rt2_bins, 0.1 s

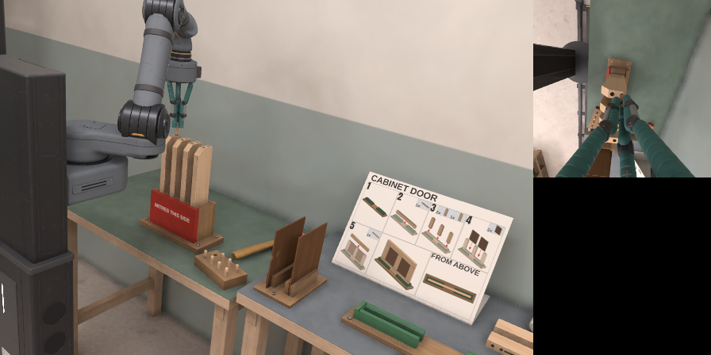R 446 63 1077, 0 -2 -100, 61 79 -2, 8. Base. Camera -655 -1073 1503, 77 54 -34, 60 -79 12

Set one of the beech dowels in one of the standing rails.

0 128 128 125 128 128 128 255 128 128 128
